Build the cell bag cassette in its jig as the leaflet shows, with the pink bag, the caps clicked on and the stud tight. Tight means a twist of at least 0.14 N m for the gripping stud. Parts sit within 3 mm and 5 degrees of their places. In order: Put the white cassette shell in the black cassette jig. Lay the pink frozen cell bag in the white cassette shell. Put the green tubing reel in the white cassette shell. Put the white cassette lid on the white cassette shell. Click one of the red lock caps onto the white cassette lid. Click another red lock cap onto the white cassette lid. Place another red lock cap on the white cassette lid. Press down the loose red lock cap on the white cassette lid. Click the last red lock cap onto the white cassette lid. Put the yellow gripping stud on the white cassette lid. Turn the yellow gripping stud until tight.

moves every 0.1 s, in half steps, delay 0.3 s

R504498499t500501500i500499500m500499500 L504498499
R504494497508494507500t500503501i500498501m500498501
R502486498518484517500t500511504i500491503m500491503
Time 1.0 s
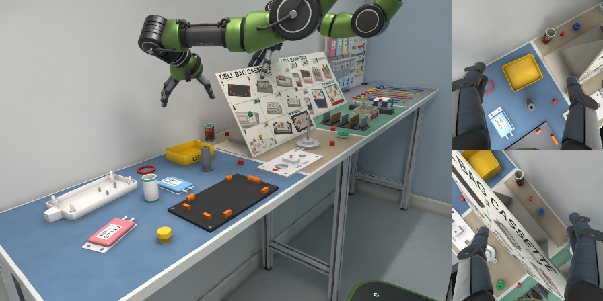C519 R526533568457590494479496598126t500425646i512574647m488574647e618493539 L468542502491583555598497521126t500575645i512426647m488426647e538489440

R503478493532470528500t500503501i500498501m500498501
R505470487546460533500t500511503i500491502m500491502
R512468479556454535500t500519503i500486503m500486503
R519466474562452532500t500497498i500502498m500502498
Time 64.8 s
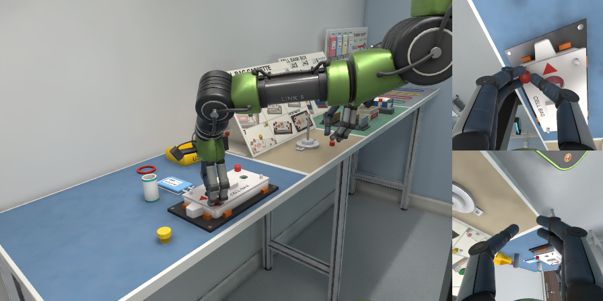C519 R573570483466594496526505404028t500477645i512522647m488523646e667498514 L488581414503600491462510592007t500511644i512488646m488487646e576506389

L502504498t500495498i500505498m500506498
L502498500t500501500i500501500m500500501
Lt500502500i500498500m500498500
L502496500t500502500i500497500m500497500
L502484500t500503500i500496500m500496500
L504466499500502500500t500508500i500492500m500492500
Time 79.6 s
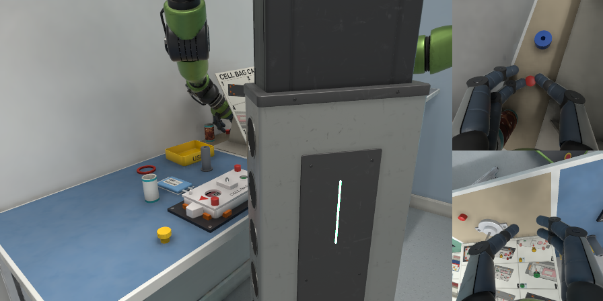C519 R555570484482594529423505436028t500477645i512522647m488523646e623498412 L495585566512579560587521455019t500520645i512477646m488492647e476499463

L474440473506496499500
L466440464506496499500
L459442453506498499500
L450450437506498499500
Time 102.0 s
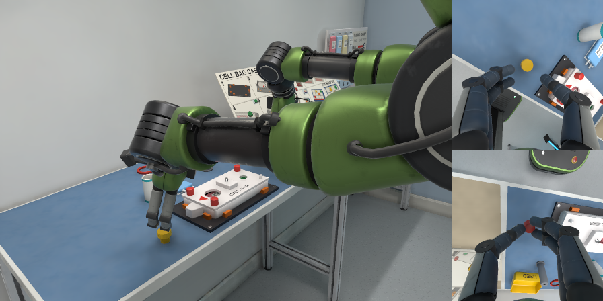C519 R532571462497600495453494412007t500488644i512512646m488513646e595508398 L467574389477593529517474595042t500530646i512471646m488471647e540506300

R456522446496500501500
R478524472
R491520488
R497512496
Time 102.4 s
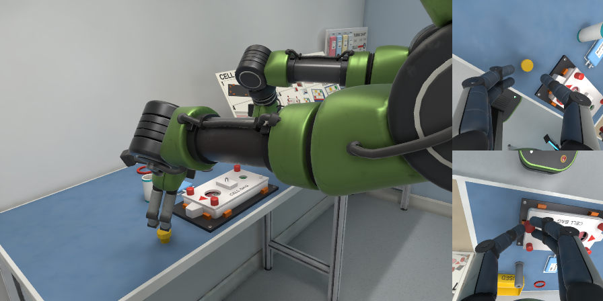C519 R519572447496600494453493412007t500488644i512512646m488513646e592508399 L467574389477593529517474595042t500530646i512471646m488471647e539506300

R500508498 L502498498
hold
hold
hold
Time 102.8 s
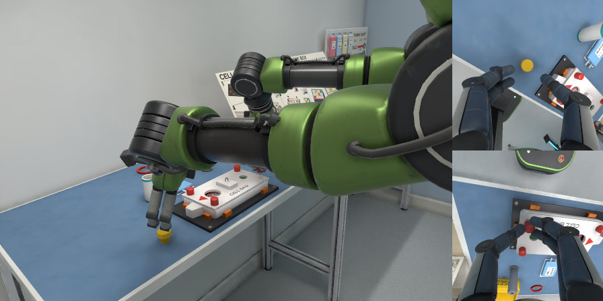C519 R517576444496600493453492412007t500488644i512512646m488513646e590508399 L467574389477593529517474595042t500530646i512471646m488471647e540506300

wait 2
R504500501
Rt500509497i500490496 L502500502
R504500501
hold
L502498500
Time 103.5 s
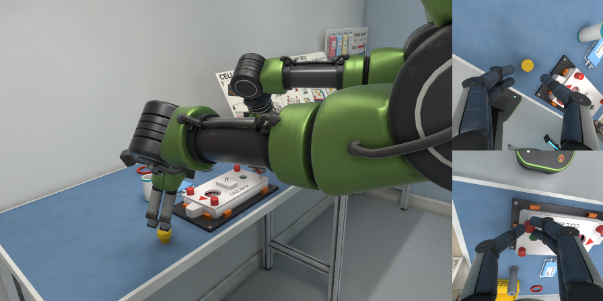C519 R517576444496600493453492412007t500488644i512512646m488513646e590508399 L467574388477593529517474595042t500530646i512471646m488471647e540506300

hold
hold
R502510500 L498504502493500495500
R502522500 L495510507483500489500
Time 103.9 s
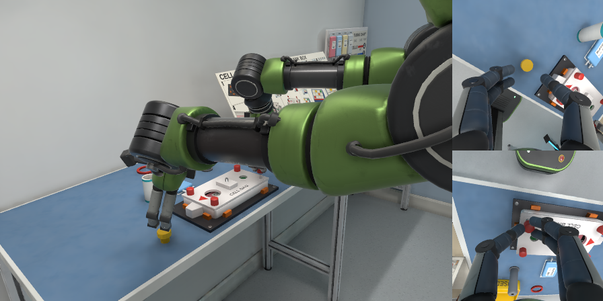C519 R517576445496600493453492412007t500487644i512511646m488512646e590508399 L467574389477593529517474595042t500530646i512471646m488471647e539506300

R502530500 L493518514474500483500
R502530500 L491522516469500480500
R502522500 L490524519467500478500
R502516500 L487524517465500479500
L487528517467500480500
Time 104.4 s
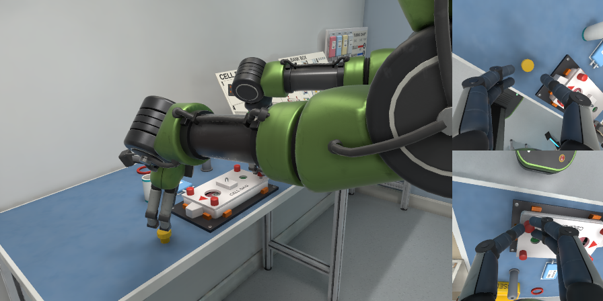C519 R517579445496600493453492412007t500487644i512511646m488512646e589508400 L466575390481595523516480597042t500530646i512471646m488471647e536507303

L489534515470500482500
R502510500500500498500 L492542512479498486500
L496544509486500491500
L499534504
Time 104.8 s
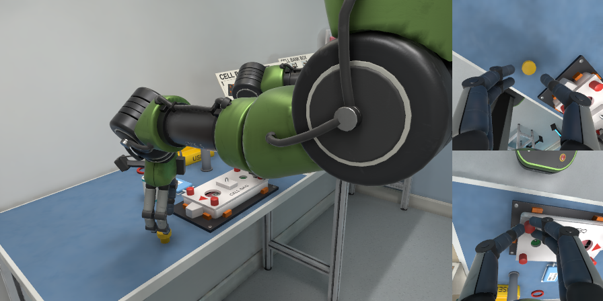C519 R517581445496600493453492412007t500488644i512511645m488512646e589508400 L464580392493600505515496599042t500530646i512471646m488471647e526508312

L500518502498500498500
hold
hold
hold
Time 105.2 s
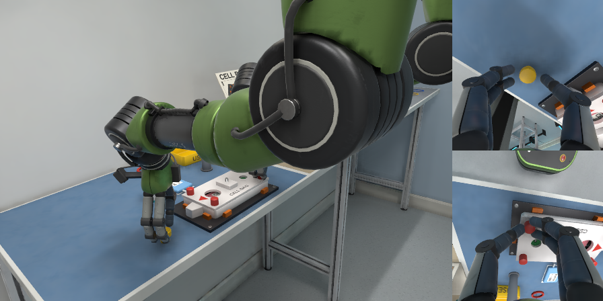C519 R517581445497600493453492412006t500488644i512511645m488512645e589508400 L463587393500600495515505599042t500530646i512471646m488471647e519508319

R502504500t500504499i500494498m500496499 Lt500491500i500508500m500508500
R502500500t500499500i500499500m500499500 Lt500488500i500512500m500512500
R502498500t500498500i500501500m500501500 Lt500488500i500512500m500512500
R502496500t500497500i500503500m500502500 Lt500497500i500501500m500502500
R502482500t500496500i500504500m500504500 Lt500491497i500507498m500507498
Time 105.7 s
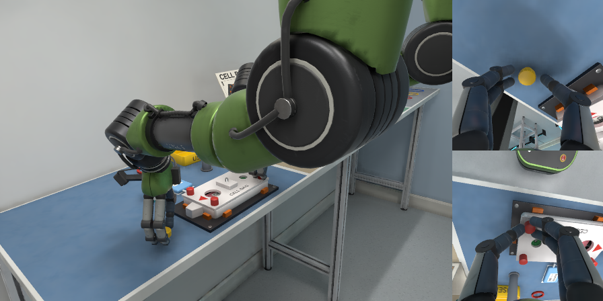C519 R517581445497600493453492412007t500488644i512512646m488512646e589508400 L463587393500600495514505599040t500529646i512472646m488472647e519508319

R504468499t500492501i500508500m500508500 Lt500482492i500513495m500512495
R517454503504504501500i500508500m500509500 Lt500477489i500518493m500518493
R536452507509510504500t500494501m500506501 Lt500480490
R562458513516520507500i500503500 Lt500482492i500517494m500516494
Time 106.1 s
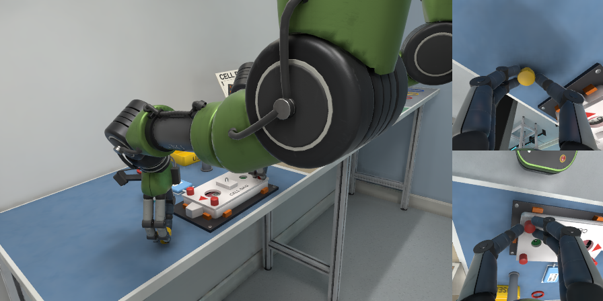C519 R517580445497600493453492412013t500485644i512515646m488515646e589508400 L463587393500600495514505599022t500519646i512480647m488481647e519508319

R584468521521528512500 L504494501t500487496i500514496m500513496
R600478526525532513500 L511474512
R606486529528534515500t500499500 L520450528t500487495i500514495
R609492530528534515500 L539432557i500513495m500512496
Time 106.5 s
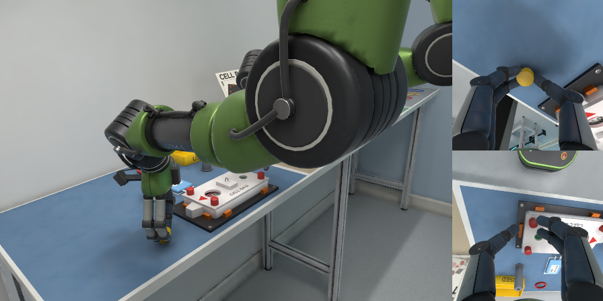C519 R521573446495600497449495414028t500478645i512523646m488523647e594508398 L463587393500600495514505599018t500516644i512481646m488482646e519508319

R609496530526534517500 L556428582
R604496527524532517500 L569434602
R595498525522530518500 L578442610
R576498519517522515500 L585454613502500502500
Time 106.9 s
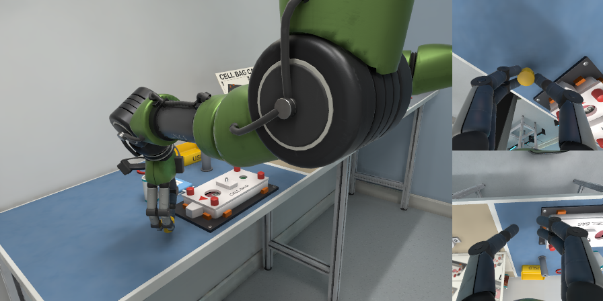C519 R537570451488598512434501425029t500477645i512522646m488523647e608508390 L466581397500600495514505599018t500517645i512482646m488483646e519508319

R556498515512516510500 L591464612
R535498509508510507500 L594474607502500500500
R521498504505506503500 L593480601t500483493i500514495m500513495
R513498501504504501500 L576496580t500486494i500513495m500511496
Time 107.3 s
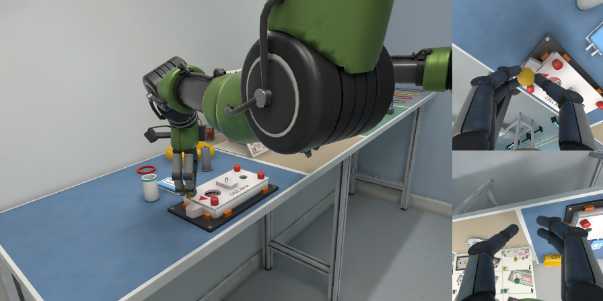C519 R553570456481595527423502437029t500476645i512522646m488523647e619505381 L477572415499600495514505599018t500517645i512482646m488483646e517508325

R508498500502502502500 L557510555t500485494i500514495m500512496
L533518530t500484493m500513495
L515518511
L504514501i500515494
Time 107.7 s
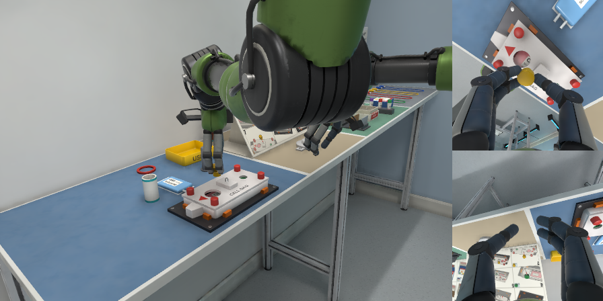C519 R557570458480593531420502441029t500476645i512522646m488523647e621504377 L491569432499600495514505599018t500517645i512482646m488483646e517506335

L502508498
hold
hold
hold
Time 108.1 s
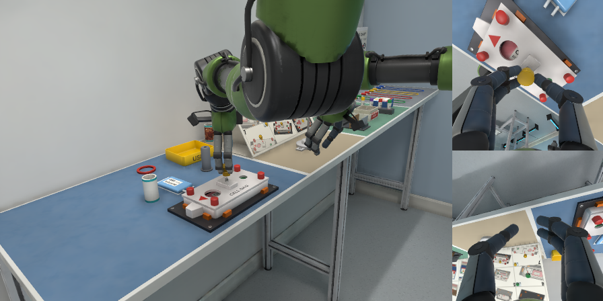C519 R558570458479593531419502441029t500476645i512522646m488523647e621503377 L495572436499600495514505599018t500517644i512482646m488483646e517505338

L500502498
L500506498
L500510498
L500512500498500500500
L500514500
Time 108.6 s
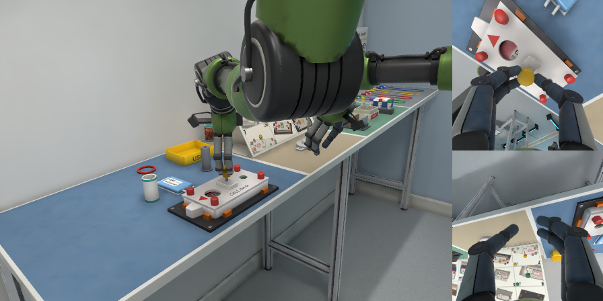C519 R558570458479593531419502441029t500476645i512522646m488523647e621503377 L495572436499600495514505599018t500517644i512482646m488483646e517505338

L502514500
L502514498
hold
L502498498t500482492i500517493m500516494
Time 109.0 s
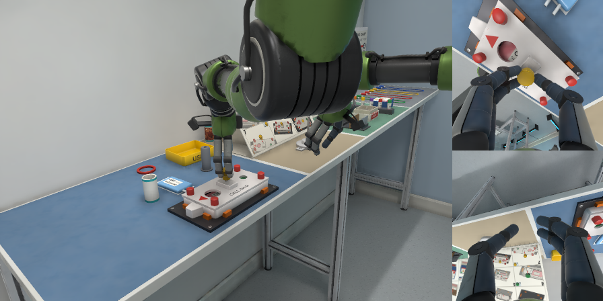C519 R558570458479593531419502441029t500476645i512522646m488523647e621503377 L495574436499600495514505599018t500517644i512482646m488483646e516505339

Lt500481492i500518493
hold
hold
hold
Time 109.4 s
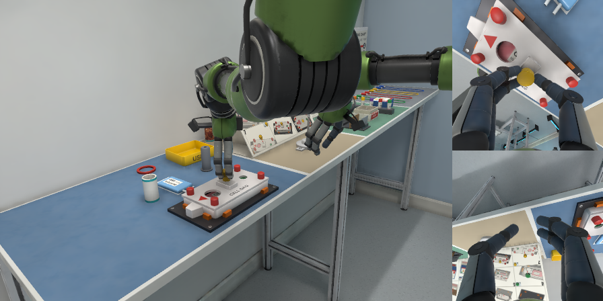C519 R558570458479593531419502441029t500476645i512522646m488523647e621503377 L495575436499600494514506599018t500517644i512482646m488483646e516505340

hold
L502498498502518500500
L502500498500542500500
L501500496500582500500
L501500496500616500500t500487495i500513495m500511496
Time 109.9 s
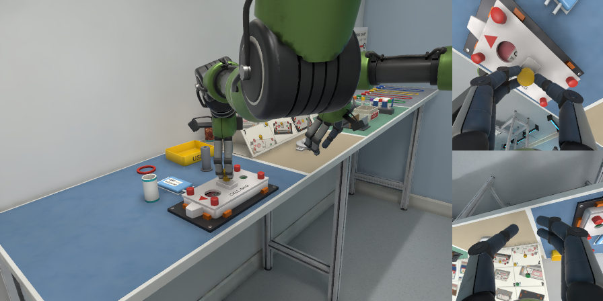C519 R558570458479593531419502441029t500476645i512522646m488523647e621503377 L495575436499600494514506599018t500517644i512482646m488483646e516505339

L502502498502640500500t500486495i500514495m500512496
L500502498502652498500t500483493i500516494m500514495
L500502498502656498500t500481492i500517493m500515494
L500502498500656498500t500480491i500518493m500516494
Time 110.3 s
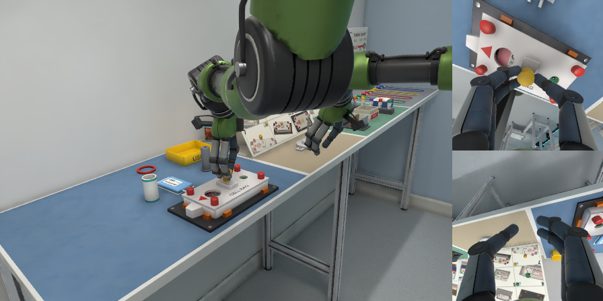C519 R558570458479593531419502441029t500476645i512522646m488523647e621503377 L496575435497600494548507587018t500517644i512482646m488483646e515504342

L500502498500656498500
L500502498500656498500
L498502500498656498500
L498502500498654498500
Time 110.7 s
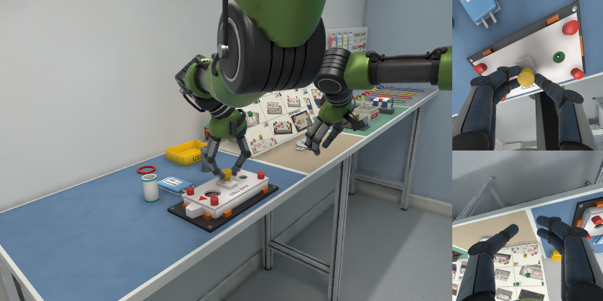C519 R558570458479593531419502441029t500476645i512522646m488523647e621503377 L496575435493600499597507522018t500517644i512482646m488483646e510499352

L498500500498654500500
L498500500498656500500
L498502500498656502500
L500502500498656502500
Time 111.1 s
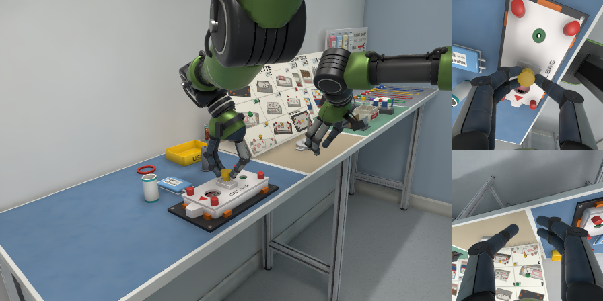C519 R558570458479593531419502441029t500476645i512522646m488523647e621503377 L495575435496600505580506440018t500518644i512483645m488484645e508492364

L500502500498656502500
L500502500498656502500
L500502500498656502500
L500502500501656504500
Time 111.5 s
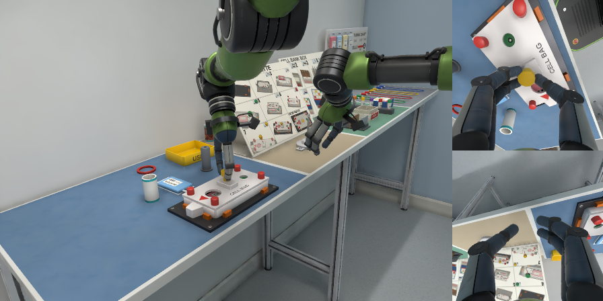C519 R558570458479593531419502441029t500476645i512522646m488523647e621503377 L495575435501600507507507400018t500518644i512483645m488484645e511490369

L500502500501656504500
L502502500501656504500
L502502500500658502500
L502502500502658502500
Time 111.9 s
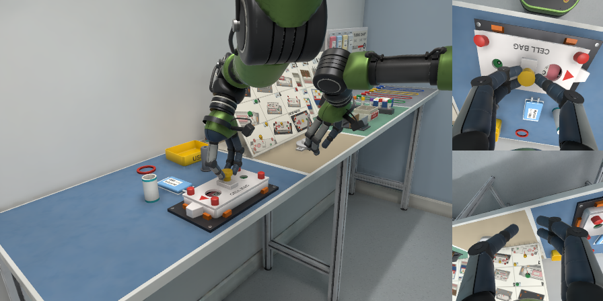C519 R558570458479593531419502441029t500476645i512522646m488523647e621503377 L495575435506600504429507430018t500518644i512483645m488484645e516494363

L502502500502656502500
L502502500504654501500
L502502500504648501500
L500502500504640501500
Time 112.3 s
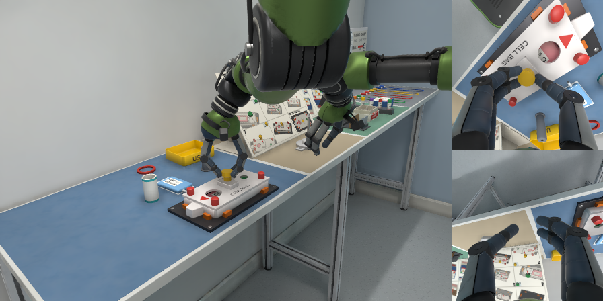C519 R558570458479593531419502441029t500476645i512522646m488523647e621503377 L495575435507600498401507509018t500518644i512483645m488484645e519501351

L500502500504608501500
L498502500504566501500
L498502498504530501500
hold
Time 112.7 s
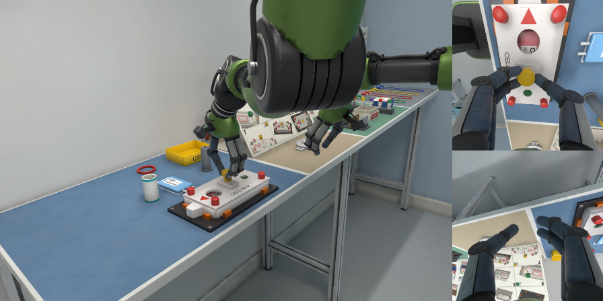C519 R558570458479593531419502441029t500476645i512522646m488523647e621503377 L496575436504600494440507579017t500518644i512483645m488484646e519504341

hold
hold
L500500498t500485495i500512496m500511497
L500498498500494500500t500496499i500504499m500503499
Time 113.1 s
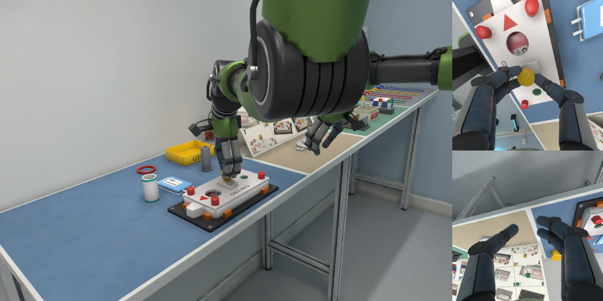C519 R558570458479593531419502441029t500476645i512522646m488523647e621503377 L495575436501600494465506593017t500517644i512483645m488484646e518505339

L500498498500474500500t500501500i500499500m500499500
L500498498502448500500t500502500i500498500m500498500
L500498498502414500500t500503500i500497500m500497500
L500498498502386502500t500503500i500497500m500497500
L500498498500368502500i500497500m500497500
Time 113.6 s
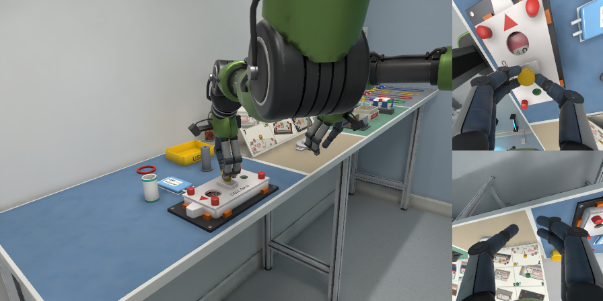C519 R558570458479593531419502441029t500476645i512522646m488523647e621503377 L495575436502600494462506592020t500519645i512482646m488483646e518505339

L498498498500358502500i500498500m500498500
L498498498500352502500
L498498498501350504500m500499500
L500496498499350504500t500501500i500499500m500499500
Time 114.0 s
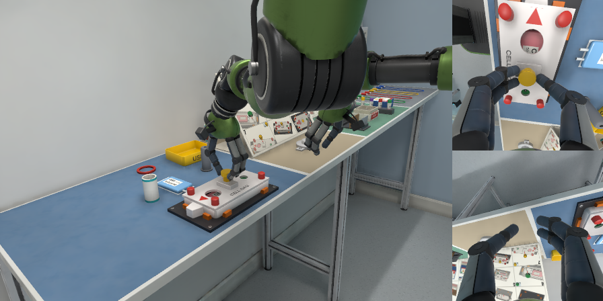C519 R558570458479593531419502441029t500476645i512522646m488523647e621503377 L495575435505600496419506559027t500522645i512479646m488479646e519504343

L500496498498350502500t500502500m500498500
L502496498498352500500i500498500
L501498496498352500500
L501498496498352498500t500501501i500499501
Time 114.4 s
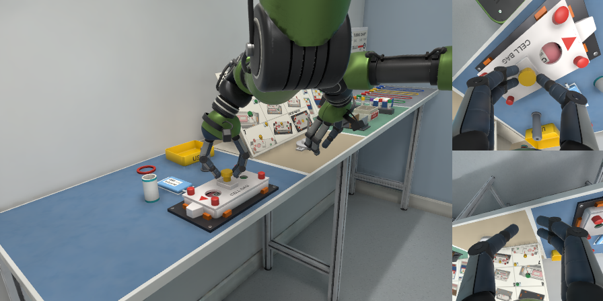C519 R558570458479593531419502441029t500476645i512522646m488523647e621503377 L495575435505600501402506481028t500523645i512478646m488478646e519499354

L501496496498350498500
L501496496498350498500m500499500
L501496496498350498500
L501498496500350498500
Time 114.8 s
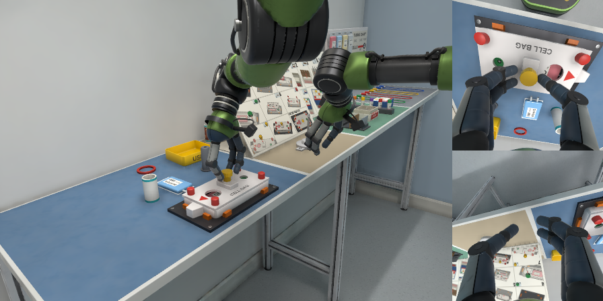C519 R558570458479593531419502441029t500476645i512522646m488523647e621503377 L495575436502600505448505415032t500525645i512476646m488476646e516492366

L501498496500350498500
L504498497502352498500
L504498497502352498500
L502498498502350498500
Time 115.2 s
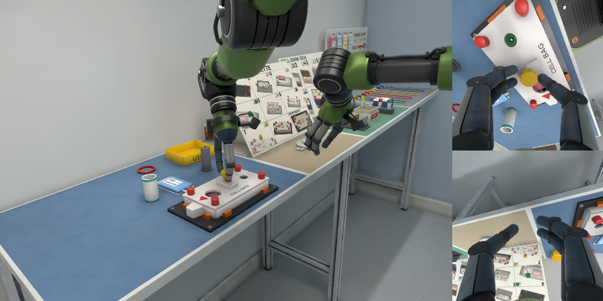C519 R558570458479593531419502441029t500476645i512522646m488523647e621503377 L495575436498600505528505404033t500525646i512476647m488476646e510488371

L502498498502350498500
L502498498502350498500
L502498500502350498500
L502498500502350500500
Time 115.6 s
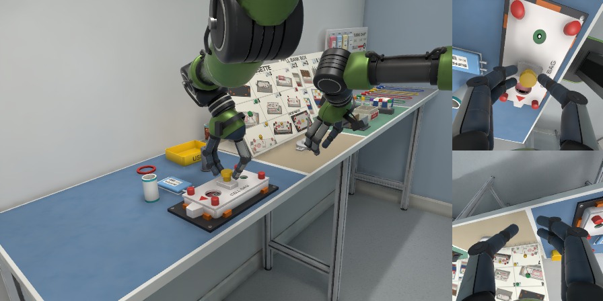C519 R558570458479593531419502441029t500476645i512522646m488523647e621503377 L495575435494600502589506456033t500525646i512476647m488475646e508493363

L502498500504350499500
L500498500504350501500
L500498500504352501500
L500498500504356501500
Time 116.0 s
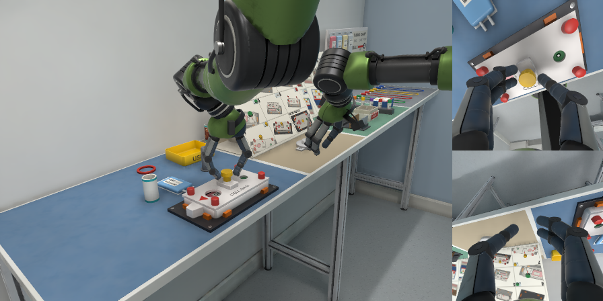C519 R558570458479593531419502441029t500476645i512522646m488523647e621503377 L495575435495600497593506537033t500525646i512476647m488475646e510500351

L500498500504364501500
L500498502504392501500
L501498504504434501500
hold
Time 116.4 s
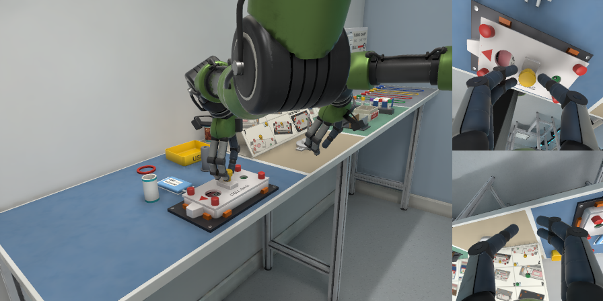C519 R558570458479593531419502441029t500476645i512522646m488523647e621503377 L495575435498600494536507593033t500525646i512476647m488475646e515504341

L500498500
L500498498500498502500
hold
hold
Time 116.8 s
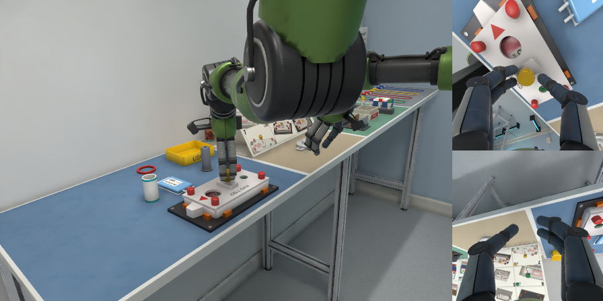C519 R558570458479593531419502441029t500476645i512522646m488523647e621503377 L495575436501600495490505599033t500525646i512476647m488475646e517505338

L501498496500502500500t500494500i500506500m500504501
L501498496500504500500
L501500496500510500500t500494500i500506500m500505501
L502500498500520500500t500494500i500506500m500506500
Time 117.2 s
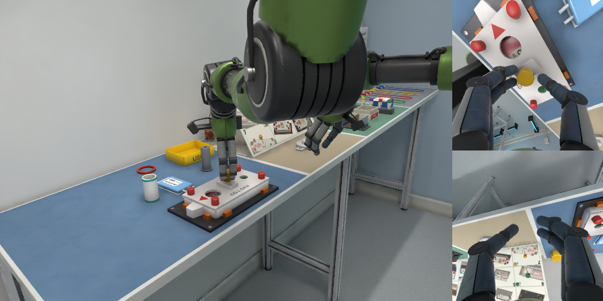C519 R558570458479593531419502441029t500476645i512522646m488523647e621503377 L495575436500600495489505599033t500525646i512476647m488475646e518505338

L502500498500542500500t500497500i500501500m500507500
L504500497498568500500t500498499i500502499m500502499
L502500498498600500500t500490496i500509497m500507497
L502502498500626500500t500482492i500515495m500513495
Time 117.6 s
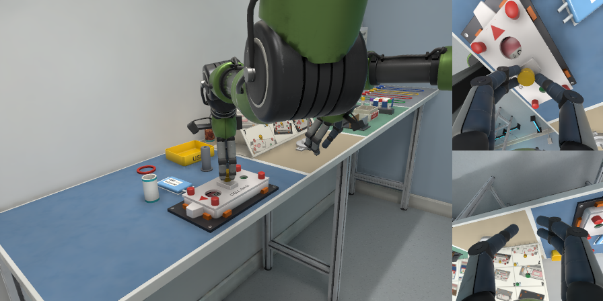C519 R558570458479593531419502441029t500476645i512522646m488523647e621503377 L495575436500600495493505600022t500519646i512481647m488480647e517505338

L502502498502644498500t500476489i500519493m500517493
L502500498502652498500t500476489m500518493
L502500498502656498500t500477489i500518492
L500500498500658498500
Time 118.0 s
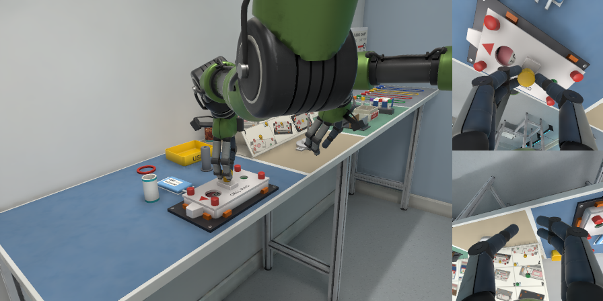C519 R558570458479593531419502441029t500476645i512522646m488523647e621503377 L496575435497600494539507592019t500518645i512483647m488482647e515504341

L500500498500658498500
L500500498498658498500
L500500498498658498500
L500500498498658498500
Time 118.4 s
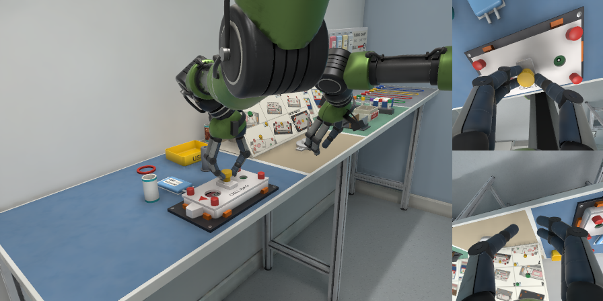C519 R558570458479593531419502441029t500476645i512522646m488523647e621503377 L496575435493600499595507531018t500517645i512483646m488482646e511500351

L500500498498658498500
L498500498498658500500
L498500498498658500500
L498500500498658502500
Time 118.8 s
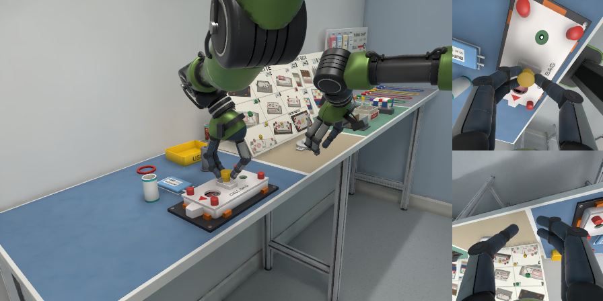C519 R558570458479593531419502441029t500476645i512522646m488523647e621503377 L496575435495600504584506447018t500517645i512483646m488483646e508493364

L498500500498658502500
L498500500499658504500
L498500500499658504500
L500500500499658504500
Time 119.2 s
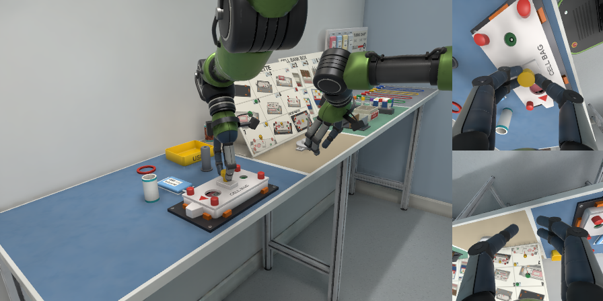C519 R558570458479593531419502441029t500476645i512522646m488523647e621503377 L495575435501600507513506401018t500517645i512484646m488483646e511489369

L500500502501660504500
L500500502501660504500
L502500502501660504500
L502500502503660504500
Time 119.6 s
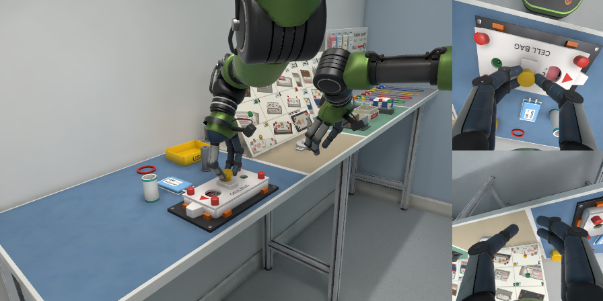C519 R558570458479593531419502441029t500476645i512522646m488523647e621503377 L495575435505600504433506426018t500518645i512484646m488483646e516494364

L502500502502658502500
L502500502504658501500
L502500502504650501500
L502500500504642501500
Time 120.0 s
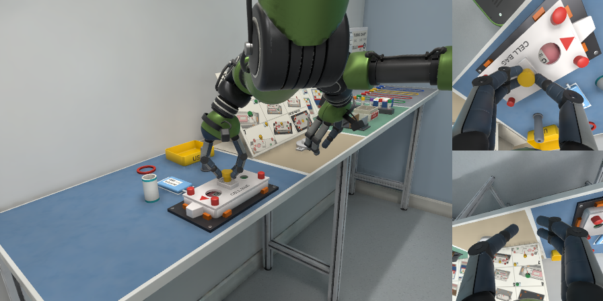C519 R558570458479593531419502441029t500476645i512522646m488523647e621503377 L495575435506600498400507505018t500518645i512484646m488483646e519501351

L502500500504614501500
L500500500504572501500
L500500500504534501500
hold
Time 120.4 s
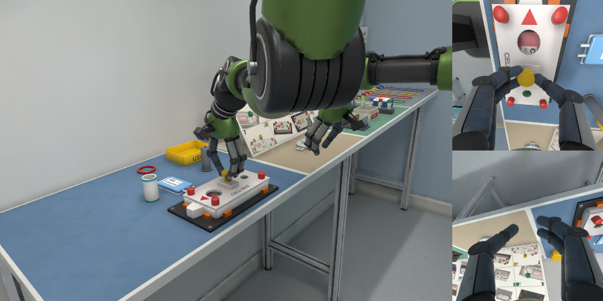C519 R558570458479593531419502441029t500476645i512522646m488523647e621503377 L495576435504600494438507578017t500517645i512484646m488483646e519504341

hold
hold
L500498498t500483493i500513495m500513495
L500496498500494500500t500494498i500505499m500505499
